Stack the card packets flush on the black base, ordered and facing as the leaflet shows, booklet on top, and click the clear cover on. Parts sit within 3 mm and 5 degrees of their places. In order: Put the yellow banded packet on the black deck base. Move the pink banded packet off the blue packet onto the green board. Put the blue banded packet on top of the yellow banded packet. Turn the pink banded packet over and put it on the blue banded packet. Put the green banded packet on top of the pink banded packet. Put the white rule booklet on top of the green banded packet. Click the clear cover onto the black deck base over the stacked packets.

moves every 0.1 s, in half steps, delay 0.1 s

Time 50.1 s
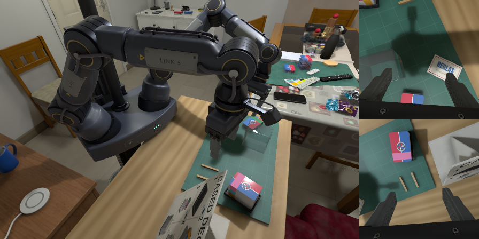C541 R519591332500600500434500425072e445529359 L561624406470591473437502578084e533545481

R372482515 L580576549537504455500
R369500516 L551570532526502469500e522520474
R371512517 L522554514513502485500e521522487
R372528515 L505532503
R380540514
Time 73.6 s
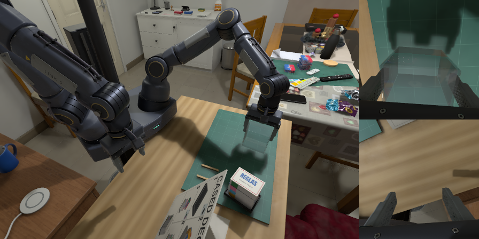C541 R455617340499600500434500425072e396512361 L572641386500600500414500552095e543551452

L499470502
L498462499
L498464499
L497476501
hold
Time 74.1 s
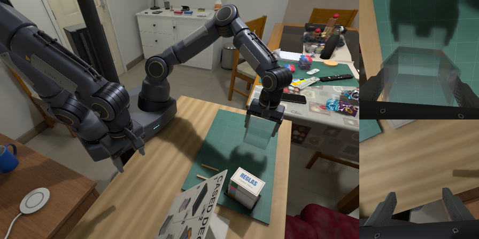C541 R455617340499600500434500425072e396512361 L572634386500600500414500552095e541548453

hold
hold
hold
L494482491
L488466478500502500500
L475448452500504500500
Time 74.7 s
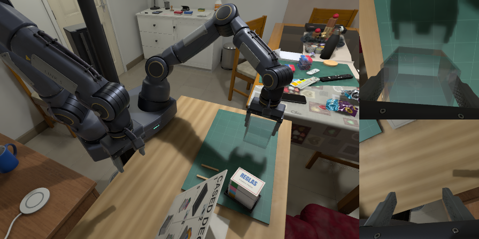C541 R455617340499600500434499425072e396512361 L571631384500600500415500552095e540547452

L461440426500506500500
L453438408500508500500e495500436
L450442399500510500500e494508426
L450448399500510500500e490510418
L446452394498510499500e482512411
